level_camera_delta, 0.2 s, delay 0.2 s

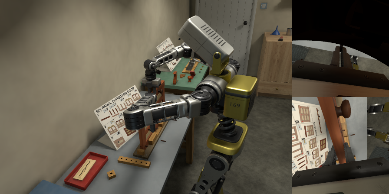R -15 645 1202, 0 100 0, 92 0 -40, 22. L -26 755 989, 0 100 1, 40 -1 92, 7. Base. Camera 947, -4 48 88, 100 9 0

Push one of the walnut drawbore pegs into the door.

R500500500500500500478 L480415509500500500493 B500500500
